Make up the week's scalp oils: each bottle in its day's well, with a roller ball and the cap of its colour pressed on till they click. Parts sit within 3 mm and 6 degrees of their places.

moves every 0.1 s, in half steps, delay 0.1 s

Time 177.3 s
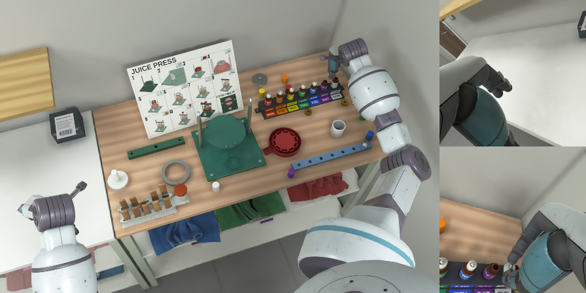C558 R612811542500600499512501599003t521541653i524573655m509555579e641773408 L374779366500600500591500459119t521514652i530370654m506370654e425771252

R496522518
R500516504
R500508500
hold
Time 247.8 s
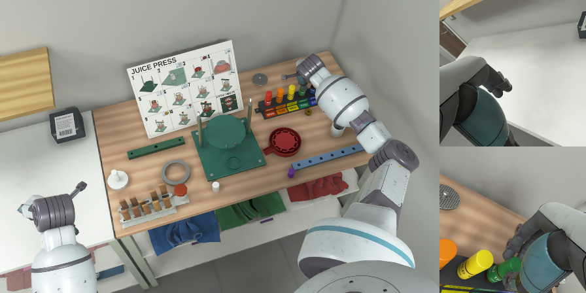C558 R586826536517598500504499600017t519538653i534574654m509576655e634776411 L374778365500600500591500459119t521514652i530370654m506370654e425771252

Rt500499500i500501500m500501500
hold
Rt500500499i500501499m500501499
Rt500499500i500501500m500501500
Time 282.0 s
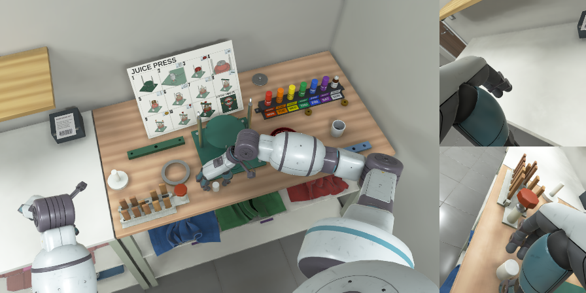C558 R493842426500600500401500488045t521525653i534590654m509591654e627788407 L374778365500600500591500459119t521514652i530370654m506370654e425771252

R500508500
hold
Rt500502500i500499500m500498500
Rt500506500i500495500m500495500
Rt500509500i500492500m500492500
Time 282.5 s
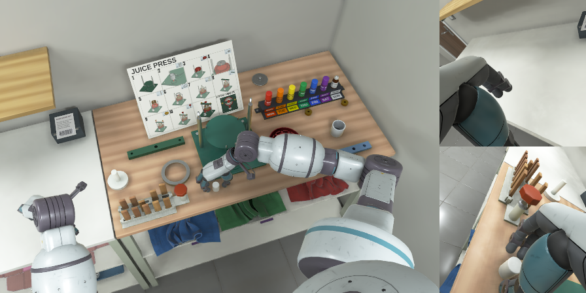C558 R493843426500600500401500487045t521526653i534590654m509591654e627788406 L374778365500600501591500459119t521514652i530370654m506370654e425771252

Rt500511500i500490500m500490500
Rt500510500i500489500m500489500
Rt501500500i500499500m500499500
Rt501507498i499496499m500496498
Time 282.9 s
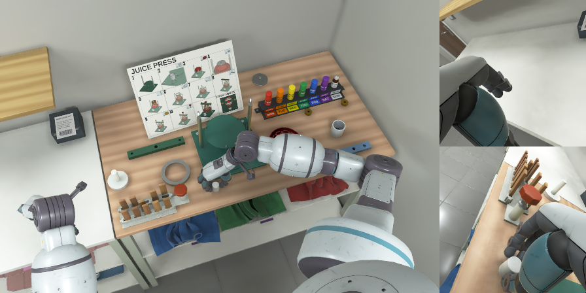C558 R493843426500600500401500487021t521537653i534578655m509579655e627788406 L374778365500600500591500459119t521514652i530370654m506370654e425771252

Rt502516495i499493497m500493496
Rt502522493i499488497m500488496
hold
hold
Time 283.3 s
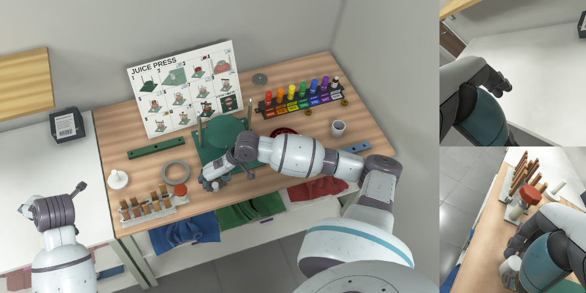C558 R493843426500600500401500487017t522540652i534578654m509578653e627788406 L374778365500600500591500459119t521514652i530370654m506370654e425771252

hold
R500484500
R502464502500502500500
R508434508500508500500
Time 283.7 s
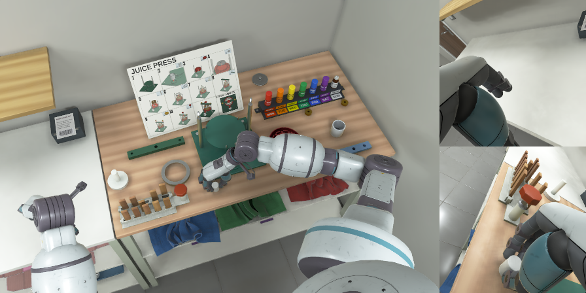C558 R493842426500600500401500488017t522540652i534577654m509577654e627788407 L374778365500600500591500459119t521514652i530370654m506370654e425771252

R518412514500516500500
R532400526500520500500e526474500
R544402540498522500500
R558412554498524500500
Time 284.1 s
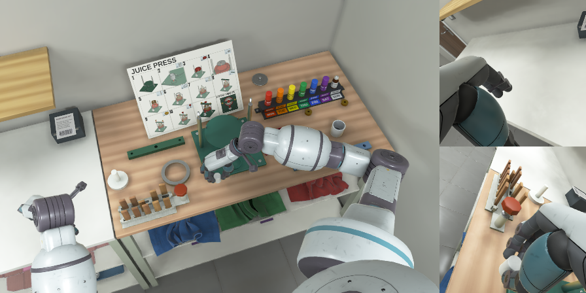C558 R497824430500600500400500498017t522540652i534577654m509577654e633782407 L374778365500600501591500459119t521514652i530370654m506370654e425770252

R568426562500526498500
R574436568500526498500
R578442572500526498500
R582454576500528498500
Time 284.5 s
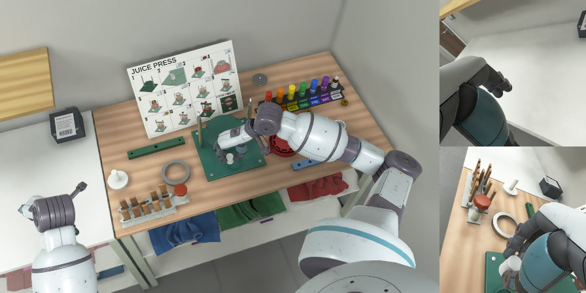C558 R508810441499600500401499514017t522540652i534577654m509577654e639781404 L374779365500600501591500459119t521514652i530370654m506370654e425771252

R584460578500528498500
R586468580500530498500
R586470582500530498500
R588478582500530498500
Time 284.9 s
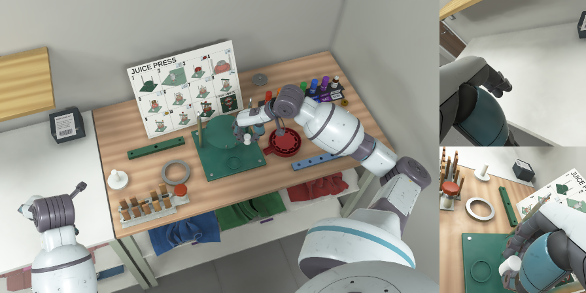C558 R527801458500600499406500535017t522540652i534577654m509577654e645782398 L374778365500600501591500459119t521514652i530370654m506370654e425771252

R588480582502530498500
R588484584502532498500
R590488584502532498500
R590492584500532500500e512498490
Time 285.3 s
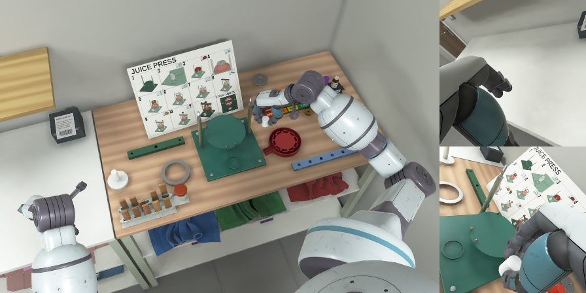C558 R544797474500600500416500554017t522540652i534577654m509577654e647783395 L374778365500600501591500459119t521514652i530370654m506370654e425771252

R590494582500532500500e510492496
R590496584502532498500
R590498584502530498500
R590502584502530498500
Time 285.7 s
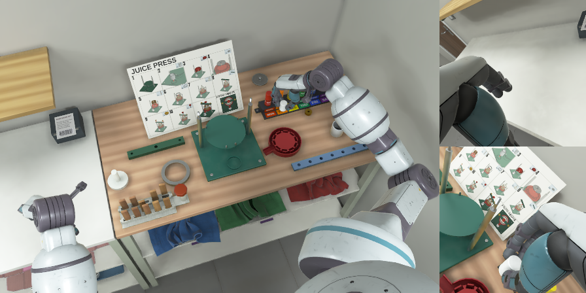C558 R562795491499600500429500571017t522540652i534577654m509577654e649782394 L374778365500600501591500459119t521514652i530370654m506370654e425771252

R588504584502530498500
R588506584502530498500
R590508584502530498500
R590510582502530498500e500480516
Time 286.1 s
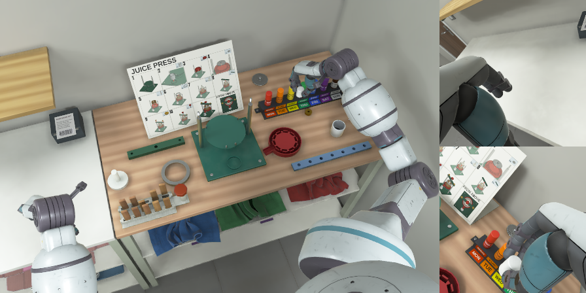C558 R580796508499600499445500584017t522540652i534577654m509577654e648781396 L374778365500600501591500459119t521514652i530370654m506370654e425771252

R590514582502530498500
R590516582502528498500
R590520584502526498500
R588522584502526498500
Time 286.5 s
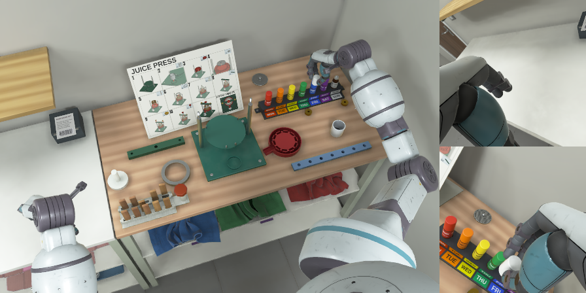C558 R598798524499600499463500593017t522540652i534577654m509577654e646776401 L374778365500600501591500459119t521514652i530370654m506370654e426771252

R586526582502526498500
R584532578502524498500
R578536572502520498500
R564536558502516498500
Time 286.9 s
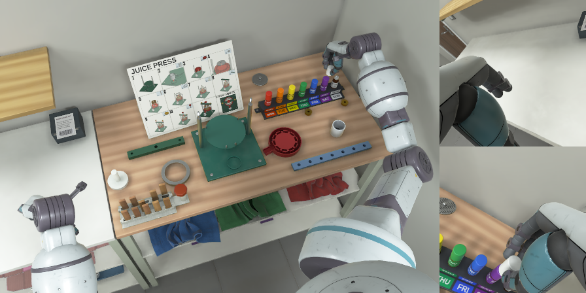C558 R614803540499600499479501598017t522540652i534577654m509577654e642771408 L374778365500600501591500459119t521514652i530370654m506370654e426771252

R548532544502512498500e486480524
R530526528502510498500e494484516
R518520516e496494506
R508510508
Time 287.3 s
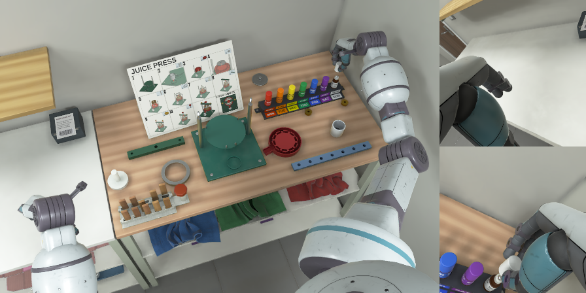C558 R623809548499600499487501599017t522540652i534577654m509577654e640768411 L374779366500600500591500459119t521514652i530370654m506370654e425771252

hold
hold
hold
hold
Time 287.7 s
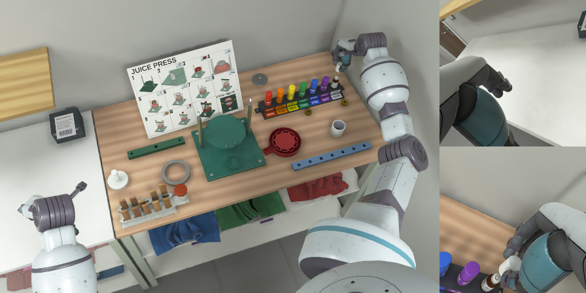C558 R624810549500600500487500599017t522540652i534577654m509577654e639768411 L374778365500600500591500459119t521514652i530370654m506370654e425771252

R502514500
R504530500
R504542500
R502542500t502518495
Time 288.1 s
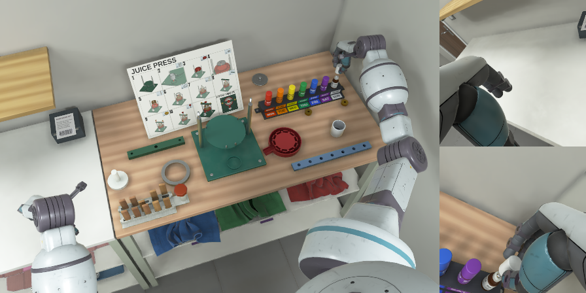C558 R624813549500600500487500599017t522540652i534577654m509577654e639769411 L374778365500600501591500459119t521514652i530370654m506370654e425771252

R500540500
R500534500
R500530500
R500530500
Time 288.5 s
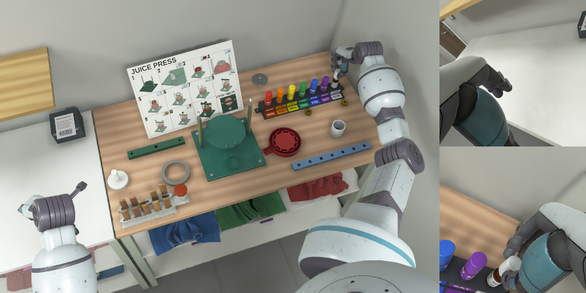C558 R624821549500600500487500599017t522540652i534577654m509577654e638772411 L374778365500600500591500459119t521514652i530370654m506370654e425771252

R500528500
R500522500
hold
R500504500
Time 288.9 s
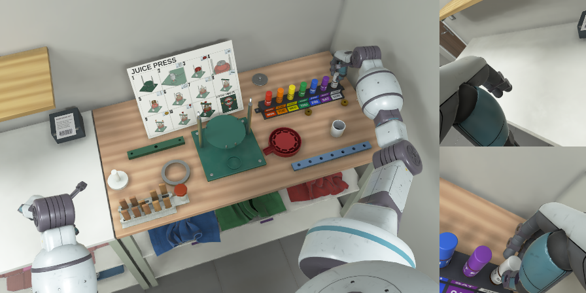C558 R624825549500600500487500599017t522540653i534577654m509577654e637773410 L374778365500600500591500459119t521514652i530370654m506370654e425771252

hold
hold
R500506500t503524492i497488496m499489495
R500510500t505538483i496481492m498482491
R500516500t505540481i496479491m498481490
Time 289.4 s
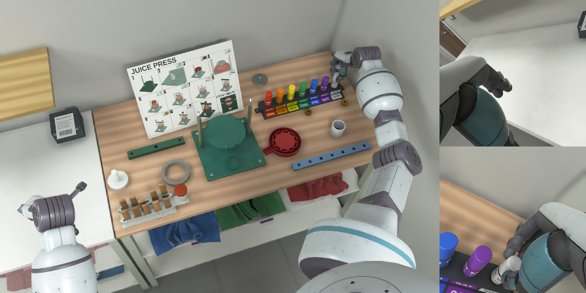C558 R624826549500600500487500599016t522540652i533577654m509576653e637774410 L374778365500600501591500459119t521514652i530370654m506370654e425771252

R500520500t506542480i497477491m499479490
R502526500t505541481m500480491
R502530500
R502534500t505542480i496478492
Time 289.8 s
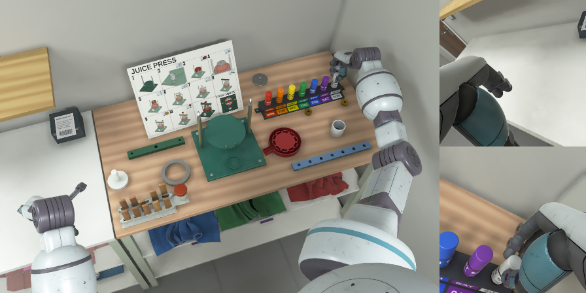C558 R624826548500600501487499599015t523541652i534576654m509576653e636774410 L374778365500600501591500459119t521514652i530370654m506370654e426771252

R502536500
hold
R504540502
hold
hold
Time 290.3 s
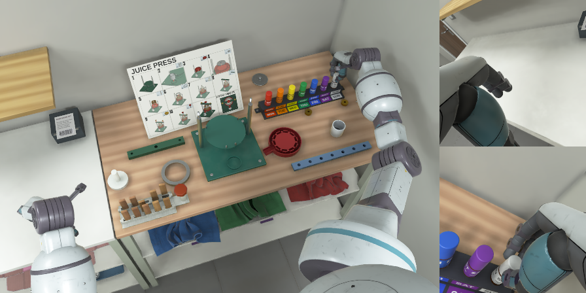C558 R624826548500600502487498599016t523540652i534576654m509576653e636774410 L374778364500600501591500459119t521514652i530370654m506370654e426771252

hold
R502518502t504540482i497480492m498481492
R502500500t503535485i497482493m499483493
R502488502t503531488i497484495m499484494
R500480500t503529489i497485495m500486494
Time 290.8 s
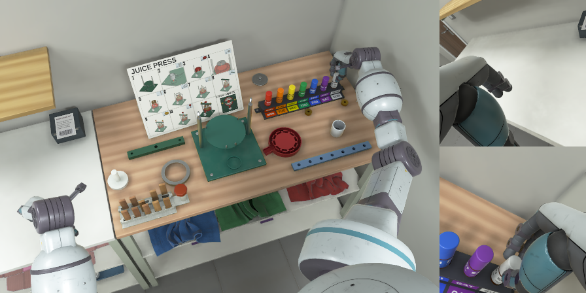C558 R624826548500600500487500599016t522540652i534576654m509577654e637774410 L374779365500600500591500459119t521514652i530370654m506370654e425771252

R500480500t503527490i498486495m499486494
R500486498t502525491i498486495m499487494
Rt502524492i498487496m499488495
Rt502524492i498488496
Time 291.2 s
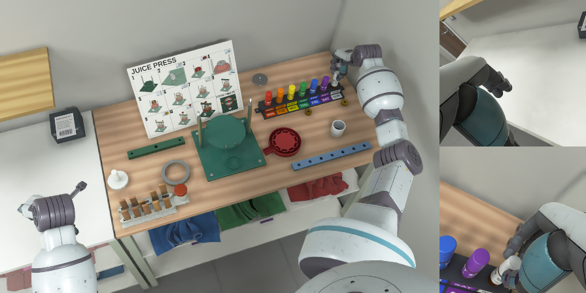C558 R624823548500600500487500599016t522540652i534577654m509577654e637773410 L374778365500600501591500459119t521514652i530370654m506370654e425771252

Rt502524492
hold
hold
R500510498
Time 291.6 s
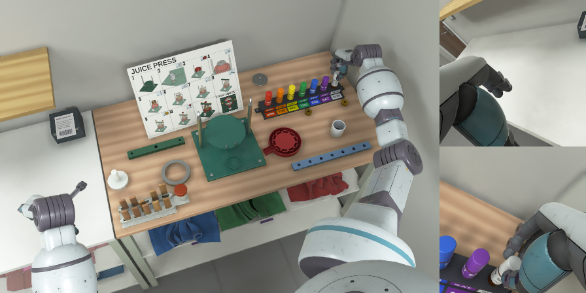C558 R624823549500600500487500599016t522540653i534577654m509577654e637773410 L374778366500600500591500459119t521514652i530370654m506370654e425771252

R500522500t501518494i498491497m500491496
R500522500t500506498i499497499m500497499
Rt500499500i500501500m500501500
hold
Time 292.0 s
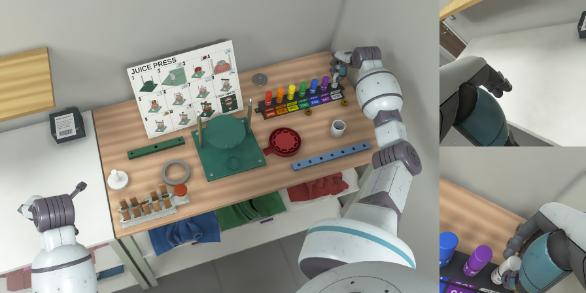C558 R624826549500600500487500599017t522539653i534577654m509577654e636774410 L374778365500600501591500459119t521514652i530370654m506370654e425771252

Ri500501500m500501500
Rt500500499i500501500m500501500
Rt500498500i500503500m500503500
Rt500493500i500508500m500508500
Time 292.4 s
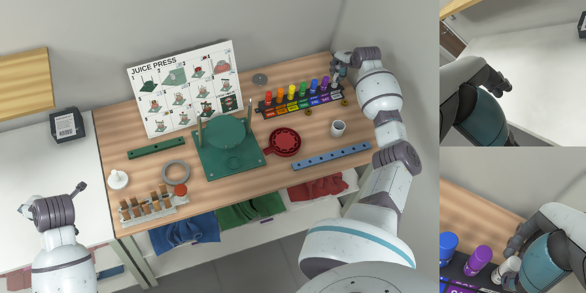C558 R624826548500600500487500599021t522537653i534579654m509579654e636774410 L374778365500600501591500459119t521514652i530370654m506370654e425771252

Rt499492501m500508500
Rt499495500i499504500m500504500
hold
hold
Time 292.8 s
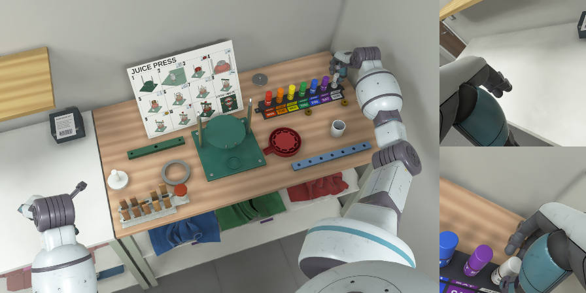C558 R624826549500600500487500599035t522530653i534586654m509586654e636774410 L374778365500600500591500459119t521514652i530370654m506370654e425771252

R500498500t500498500i500502500m500502500
R500486500t500494500i500506500m500505500
R500466498t500491500i500509500m500509500
R496436486t500489500i500510500m500510500e524486492
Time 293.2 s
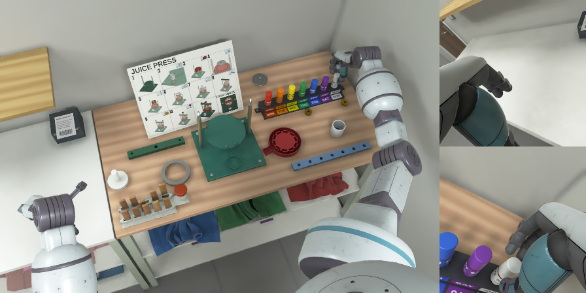C558 R624823548500600500487500599045t521526653i533591655m509591654e637773410 L374778366500600500591500459119t521514652i530370654m506370654e425771252

R492414470t500489500i500511500m500511500e536488480
R486408446t500490500i500509500m500509500
R480416426
R478434412
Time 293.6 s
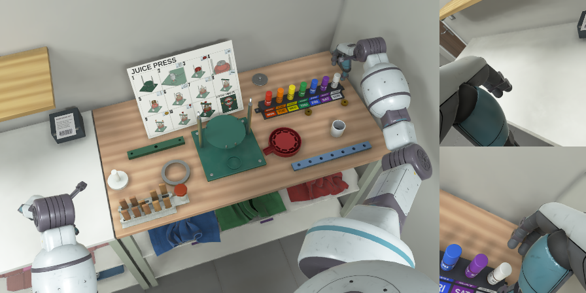C558 R622808541500600501487499599067t521515653i534602655m509602654e643772406 L374778365500600501591500459119t521514652i530370654m506370654e425771252

R478450414
R482468428
R486480446
R490490466
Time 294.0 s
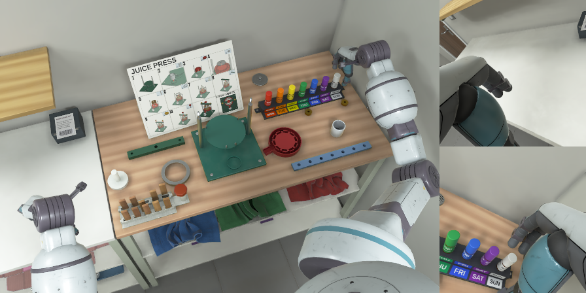C558 R618798525500600501487499599070t521512653i534603655m509603654e651779394 L374778365500600501591500459119t521514652i530370654m506370654e425771252

R494496480
hold
hold
hold
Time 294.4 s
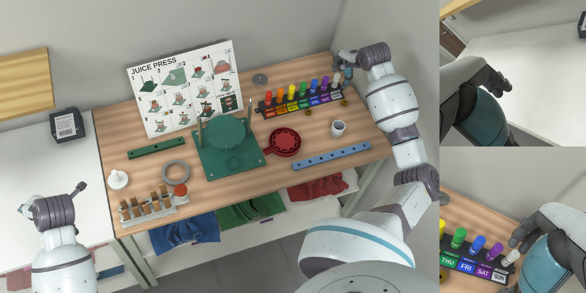C558 R617797522500600500487500599070t521512653i534603655m509603654e652780393 L374778365500600501591500459119t521514652i530370654m506370654e425771252

hold
hold
hold
hold
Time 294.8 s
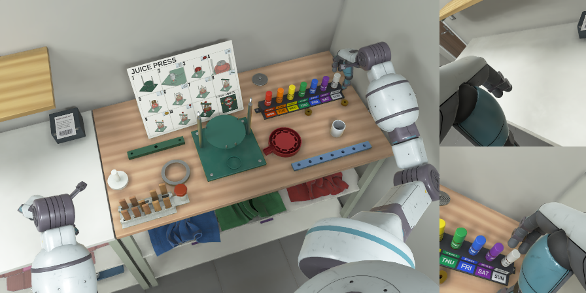C558 R617797522500600500487500599070t521512653i534603655m509603654e651780393 L374778365500600501591500459119t521514652i530370654m506370654e425771252

hold
hold
hold
hold
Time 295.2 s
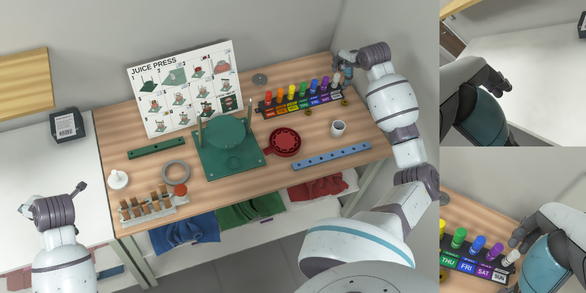C558 R617797522500600500487500599070t521512653i534603655m509603654e651780393 L374778365500600501591500459119t521514652i530370654m506370654e425771252

done
